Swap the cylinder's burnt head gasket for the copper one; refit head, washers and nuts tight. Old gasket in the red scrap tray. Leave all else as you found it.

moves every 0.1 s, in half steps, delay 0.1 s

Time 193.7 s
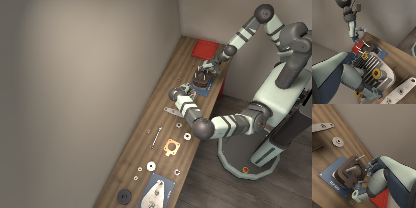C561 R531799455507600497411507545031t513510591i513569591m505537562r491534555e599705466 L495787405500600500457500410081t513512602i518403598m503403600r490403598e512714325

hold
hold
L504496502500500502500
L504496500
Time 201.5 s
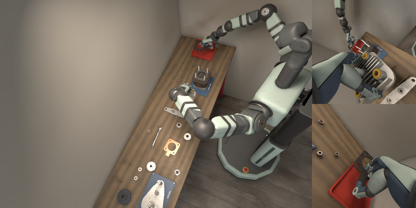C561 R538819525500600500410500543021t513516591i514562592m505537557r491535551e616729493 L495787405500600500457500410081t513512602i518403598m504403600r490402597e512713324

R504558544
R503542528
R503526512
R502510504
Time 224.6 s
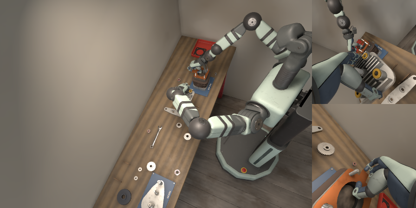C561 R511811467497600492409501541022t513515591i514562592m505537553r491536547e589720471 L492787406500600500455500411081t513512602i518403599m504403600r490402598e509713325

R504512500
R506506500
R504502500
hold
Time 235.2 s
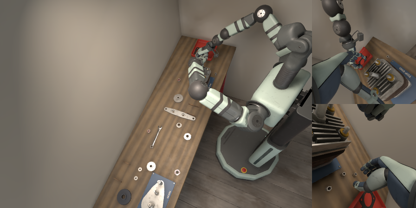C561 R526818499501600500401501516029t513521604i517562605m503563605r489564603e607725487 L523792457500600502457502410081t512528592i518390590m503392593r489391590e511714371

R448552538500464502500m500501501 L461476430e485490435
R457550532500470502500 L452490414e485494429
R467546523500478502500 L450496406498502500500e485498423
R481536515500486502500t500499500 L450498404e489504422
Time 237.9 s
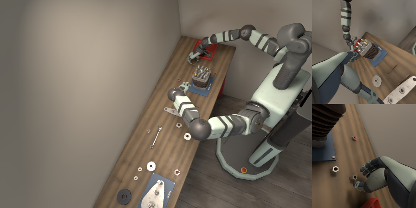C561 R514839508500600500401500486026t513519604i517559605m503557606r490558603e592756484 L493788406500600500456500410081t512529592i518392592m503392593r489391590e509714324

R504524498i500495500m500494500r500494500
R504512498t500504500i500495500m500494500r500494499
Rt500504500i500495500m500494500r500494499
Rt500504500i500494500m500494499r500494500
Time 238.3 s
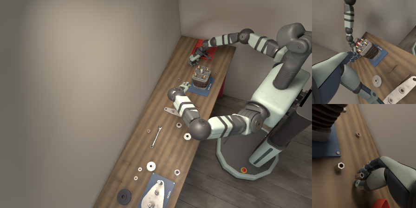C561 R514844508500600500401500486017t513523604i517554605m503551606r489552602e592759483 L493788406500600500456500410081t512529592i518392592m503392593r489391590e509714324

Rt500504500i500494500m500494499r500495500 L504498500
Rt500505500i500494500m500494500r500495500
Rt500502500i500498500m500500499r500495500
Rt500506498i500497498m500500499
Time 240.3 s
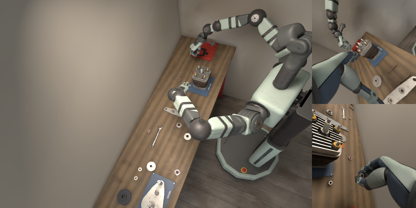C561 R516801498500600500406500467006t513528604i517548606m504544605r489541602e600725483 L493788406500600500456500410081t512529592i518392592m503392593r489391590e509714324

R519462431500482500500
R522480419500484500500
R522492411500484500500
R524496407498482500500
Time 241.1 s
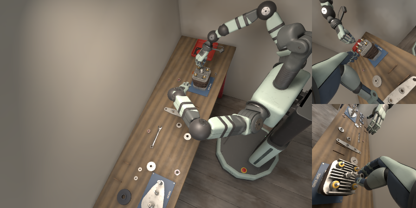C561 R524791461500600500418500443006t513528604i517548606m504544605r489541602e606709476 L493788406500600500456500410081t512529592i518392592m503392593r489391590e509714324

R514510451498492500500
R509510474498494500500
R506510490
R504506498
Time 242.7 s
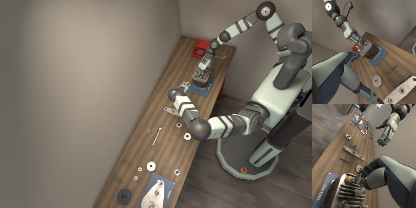C561 R526795452500600500422500438006t513528604i517548606m504544605r489541602e604709475 L493788406500600500456500410081t512529592i518392592m503392593r489391590e509714324

R502518500
R502516500
R502514500
R502510500
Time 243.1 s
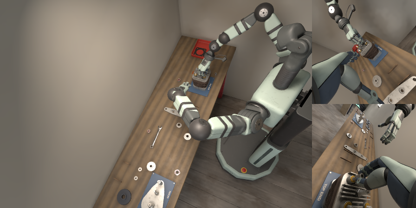C561 R526799452500600500422500438006t513528604i517548606m504544605r489541602e603711476 L493788406500600500456500410081t512529592i518392592m503392593r489391590e509714324

R502506500
hold
R504500500
hold
hold
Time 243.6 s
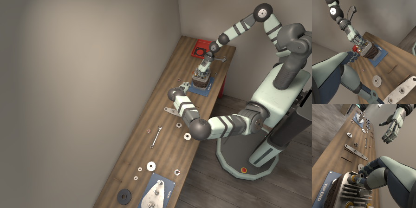C561 R525800452500600500422500438006t513528604i517548606m504544605r489541602e602712476 L493788406500600500456500410081t512529592i518392592m503392593r489391590e509714324

Rt501508498i500493498m500498499
Rt500503499i500498499m500499499
Rt500499500i500501500m500501500
Rr500501500
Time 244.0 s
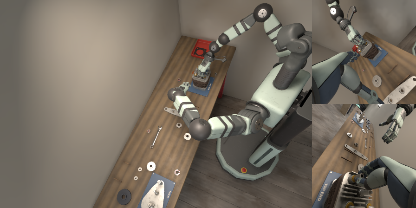C561 R526800452500600500422500438006t513527604i517549606m504544605r489541602e602712476 L493788406500600500456500410081t512529592i518392592m503392593r489391590e509714324

Rt500499500i500501500m500501500r500502500
Rt500499500i500501500m500501500
Rt500497500i500503500m500504500r500504500
Rt500496500i500505500m500507500r500507500
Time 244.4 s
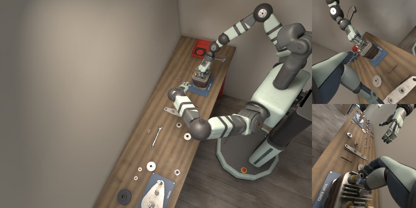C561 R526800452500600500422500438010t513526604i517550606m504546605r489542602e602712476 L493788406500600500456500410081t512529592i518392592m503392593r489391590e509714324

Rm500508500r500509500
Rt500499500r500510500
Rt500501500i500500499
hold
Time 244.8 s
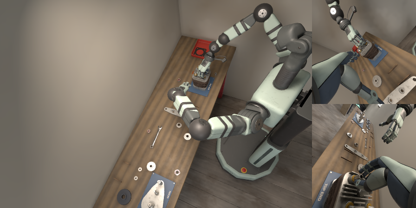C561 R526800452500600500422500438020t513522604i517555606m504554605r489551602e602712476 L493788406500600500456500410081t512529592i518392592m503392593r489391590e509714324

hold
hold
R507498482
R516498465502502500500
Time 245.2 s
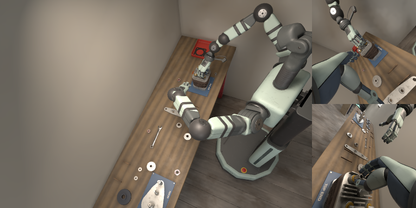C561 R526800451500600500422500438019t513523604i517554605m503555605r489555602e602712476 L493788406500600500456500410081t512529592i518392592m503392593r489391590e509714324

R541498466
R557500481
R529500515
R488500543
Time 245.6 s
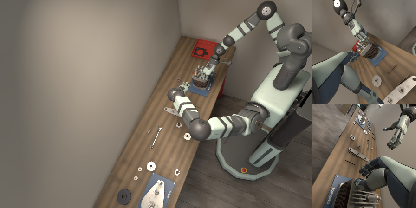C561 R533800446500600501421500438019t513523604i517554605m503555605r489555602e605708475 L493788406500600500456500410081t512529592i518392592m503392593r489391590e509714324

R462500554
R455500558
R457502532r500497499
R466502499
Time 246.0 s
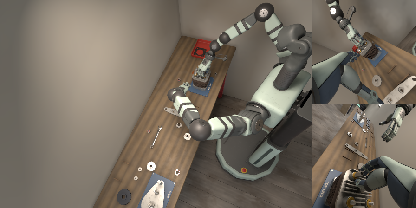C561 R526800455500600500422500438021t513523604i518558605m504556605r490556602e603712476 L493788406500600500456500410081t512529592i518392592m503392593r489391590e509714325

R500500462i500498500
R538498442
R562496451
R567496473t503503500e537486512
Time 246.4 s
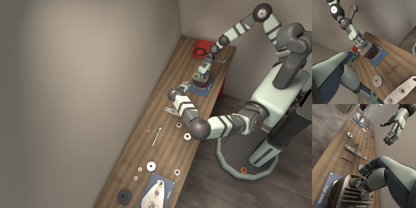C561 R527800448500600501421500438020t511522604i518554605m504555605r490555602e601711474 L493788406500600500456500410081t512529592i518392592m503392593r489391590e509714324

R529498515
R484500545t500501500
R462502554
R454502556
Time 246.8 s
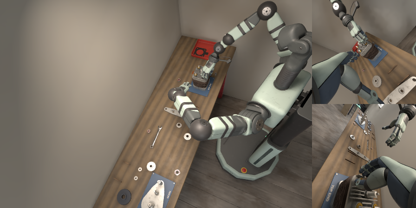C561 R531800450500600500422500438019t513524604i518554605m504556605r490560603e605710476 L494788406500600500456500410081t512529592i518392592m503392593r489391590e509714324

R459502530
R468502499
R500500462
R536498442
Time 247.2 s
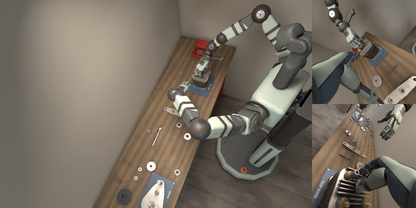C561 R522801454500600500421500438018t513524604i518555605m504555605r490555602e600713476 L493788407500600500456500410081t512529592i518392592m503392593r489391590e509714325

R562496451
R567496473t504503500
R531498515
R486500545
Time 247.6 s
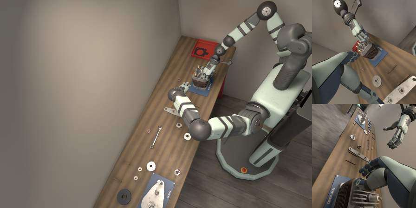C561 R533800447499600501421500438018t513524605i518554605m504555605r490555602e606709476 L494788405500600500456500410081t512529592i518392592m503392593r489391590e509714324

R462502554
R454502556
R457502530
R468500497
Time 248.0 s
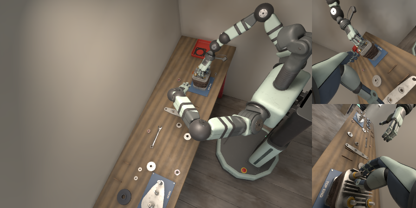C561 R525800455500600500422500438020t513524605i518557606m504556605r490555602e603712476 L493788406500600500456500410081t512529592i518392592m503392593r489391590e509714325

R500498462e488502493
R536498444
R562498453
R567498473
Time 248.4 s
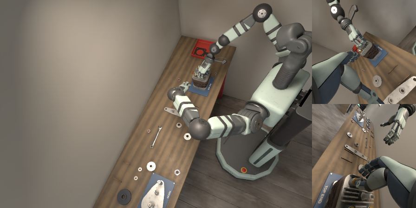C561 R527801448500600500421500438020t511522605i518554605m504555605r490555602e601711475 L493788406500600500456500410081t512529592i518392592m503392593r489391590e509714324

R531498513
R486500545
R462502554
R454502556
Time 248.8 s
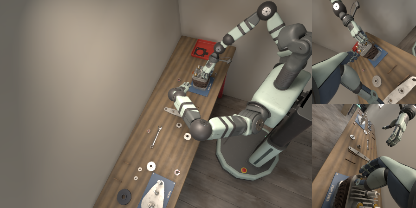C561 R529800451500600500422500437020t513524605i518554605m504559606r490558602e604711477 L493788405500600500456500410081t512529592i518392592m503392593r489391590e509714325

R457502530
R466500499
R500500462
R536498444
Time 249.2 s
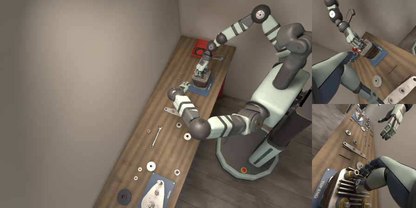C561 R522801454500600500421500438018t513524605i518555605m504555605r490555602e600713476 L493788407500600500456500410081t512529592i518392592m503392593r489391590e509714325

R562496453
R567496471
R531498513
R486500545
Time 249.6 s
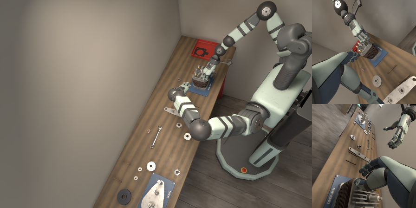C561 R533800447500600501421500438018t513524605i518554605m504555605r490555602e605709476 L494788406500600500456500410081t512529592i518392592m503392593r489391590e509714324

R462502554e485528515
R454502556
R459504530
R468502499
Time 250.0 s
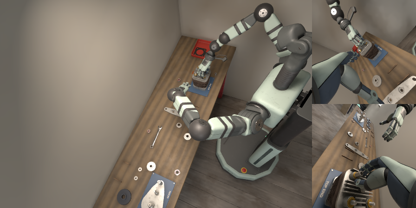C561 R524801456500600500421500438019t513524605i518556605m504555605r490555602e602713477 L493788406500600500456500410081t512529592i518392592m503392593r489391590e508714325

R500498462
R536496442
R562496453
R567498473
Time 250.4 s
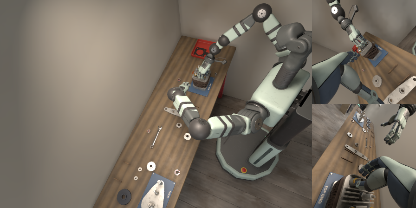C561 R527801448500600500421500438020t511522605i518554605m504555605r490555602e601712475 L493788406500600500456500410081t512529592i518392592m503392593r489391590e509714324

R531500513
R484500545
R460502554
R454502556
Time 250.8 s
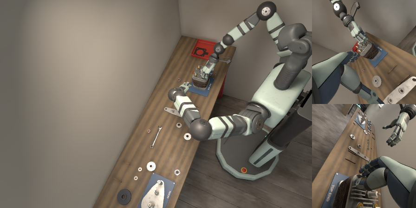C561 R530801450500600500422500438019t513524605i518554605m504556605r490560603e605710477 L494788406500600500456500410081t512529592i518392592m503392593r489391590e509714324

R459502530
R468500499
R500498462
R536498442
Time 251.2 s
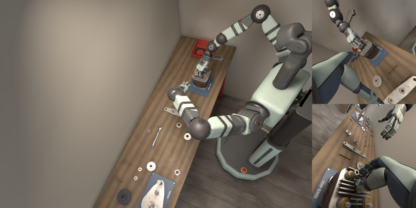C561 R522801454500600500421500438018t513524605i518555605m504555605r490555602e600714476 L493788407500600500456500410081t512529592i518392592m503392593r489391590e508714325

R562496451
R567496473e537486512
R531498515
R486500545
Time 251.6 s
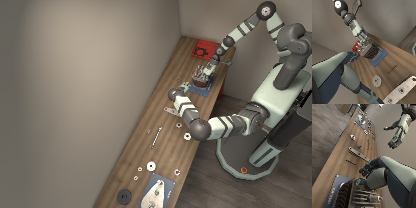C561 R533801446500600501421500438019t513524605i518554605m504555605r490555602e605709476 L493788405500600500456500410081t512529592i518392592m503392593r489391590e509714324

R462502554
R453502558
R458502544r499495499
R469504521
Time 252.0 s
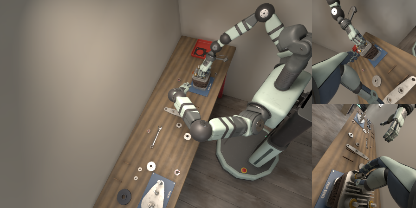C561 R527801454500600500422500437021t513524605i518557606m504557606r490556602e603712477 L494788405500600501456500410081t512529592i518392592m503392593r489391590e509714325

R496502492
R519496473r500501500
R521494475r500501500
hold
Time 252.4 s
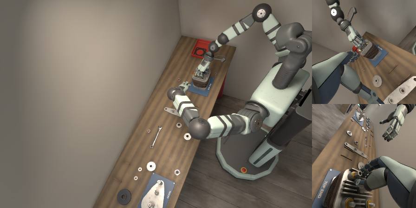C561 R526801453500600500421500438018t513524605i518554605m504555605r489555602e601713476 L493788406500600500456500410081t512529592i518392592m503392593r489391590e509714325

hold
hold
hold
hold
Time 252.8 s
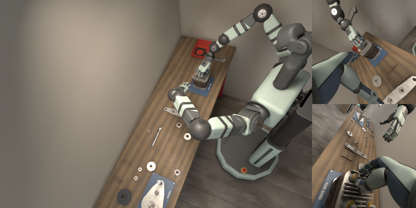C561 R526801453500600501421500438018t513524605i518554605m504555605r489555602e602712476 L493788406500600500456500410081t512529592i518392592m503392593r489391590e509714324

R488496505
R476496505
R497500482
R532500457
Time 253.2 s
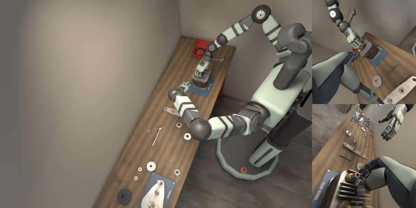C561 R523801452500600501421500438019t511523605i518554605m504555605r489555602e600713475 L493788406500600500456500410081t512529592i518392592m503392593r489391590e509714324

R562498455t502501500
R569496473
R532498511
R486500543
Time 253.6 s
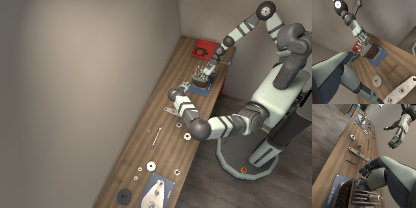C561 R533801447499600501421500438018t513524605i518554605m504555605r489555602e605709476 L494787405500600500456500410081t512529592i518392592m503392593r489391590e509714324

R462502554e487526513
R453500562r499499500
R458504544
R473502517i499499500m499496499
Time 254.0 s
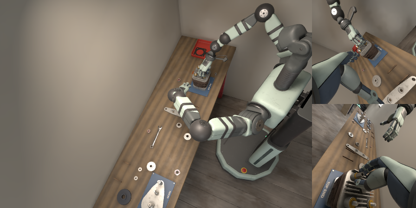C561 R526801455500600500422500438021t513524605i519558606m504556605r490556602e603713477 L493788405500600500456500410081t512529592i518392592m503392593r489391590e508714325

R499500486m500499500
R519496471
R519494477
R510496492
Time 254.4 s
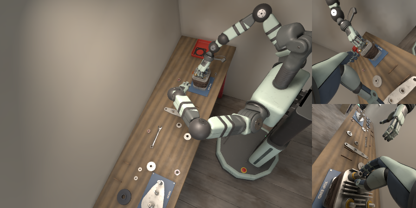C561 R526801453500600501421500438018t513524605i517555605m504555605r490555602e601713476 L493788406500600500456500410081t512529592i518392592m503392593r489391590e509714324

hold
hold
hold
hold
